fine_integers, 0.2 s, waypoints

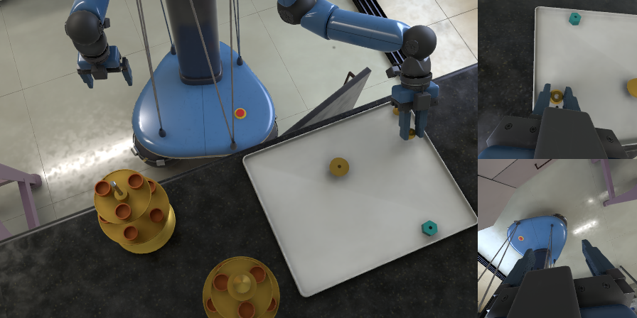R 240 -220 -1, 0 0 -100, 0 -100 0, 94. L 470 536 41, 64 7 -77, 11 -99 0, 28. Base. Camera 910 74 1062, -37 3 -93, 8 100 0
24013,-21958,-61,31410,0,-8,9400,46959,53570,4090,-29142,-1595,-10628,2786,0,0,0

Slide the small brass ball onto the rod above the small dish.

24004,-21989,-68,31414,0,-3,9400,47499,51333,7260,-29151,-1584,-10636,1981,4,7,0
